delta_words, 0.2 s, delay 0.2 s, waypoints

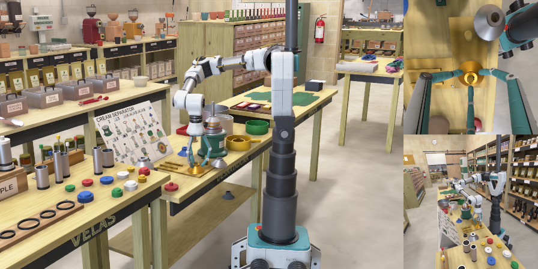R -26 728 1922, 0 100 0, 46 0 -89, 46, tips 0 -29 199, 26 14 200, -25 15 199. Base. Camera 773, 0 29 96, 100 0 0

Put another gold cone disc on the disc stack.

R down 1 tipleft 1 close 13t500507500i491495499m509495499 B500499500
